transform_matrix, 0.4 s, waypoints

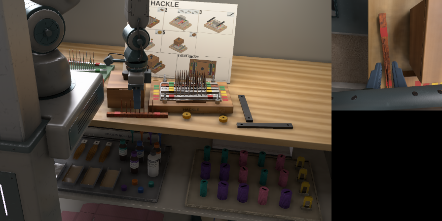R 306 -193 52, 0 0 -100, 99 16 0, 20. Base. Camera -883 -466 716, 86 13 -49, 16 -99 2
matrix: -0.163 0.987 -0.001 0.306 0.987 0.163 -0.003 -0.193 -0.003 -0.001 -1.000 0.052; gripper: 0.020
base: 0.000 0.000 0.000

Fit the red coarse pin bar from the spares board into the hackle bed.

matrix: -0.163 0.987 -0.001 0.306 0.987 0.163 -0.003 -0.193 -0.003 -0.002 -1.000 0.063
